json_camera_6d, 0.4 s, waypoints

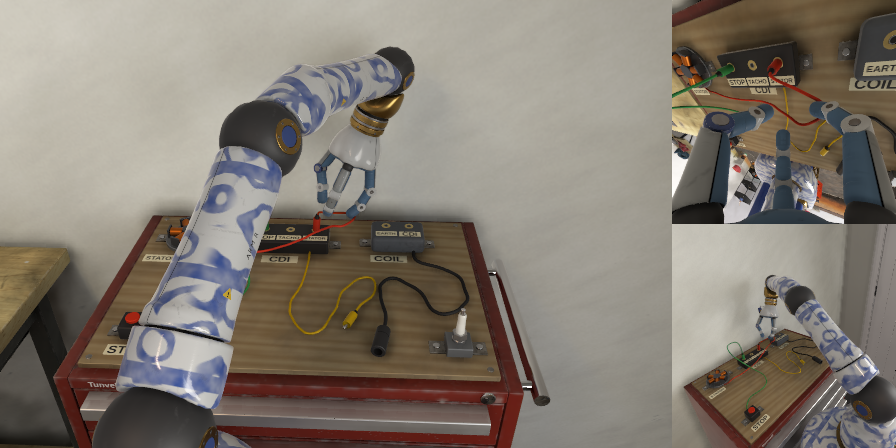R -6 -37 1016, -37 82 45, 70 56 -45, 40, tips 0 -22 146, 29 25 150, -21 11 147. Base. Camera 620, 0 -85 -53
{"arm": {"position": [-0.006, -0.037, 1.016], "rotation": [0.616, -0.143, 0.775, 0.696, 0.561, -0.450], "gripper": 0.040, "thumb": [0.000, -0.022, 0.146], "index": [0.029, 0.025, 0.150], "middle": [-0.021, 0.011, 0.147]}, "base": [0.000, 0.000, 0.000]}

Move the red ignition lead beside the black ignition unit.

{"arm": {"position": [-0.003, -0.037, 1.014], "rotation": [0.620, -0.144, 0.771, 0.695, 0.556, -0.455], "gripper": 0.034, "thumb": [0.000, -0.022, 0.146], "index": [0.023, 0.020, 0.148], "middle": [-0.019, 0.010, 0.147]}, "base": [0.000, 0.000, 0.000]}
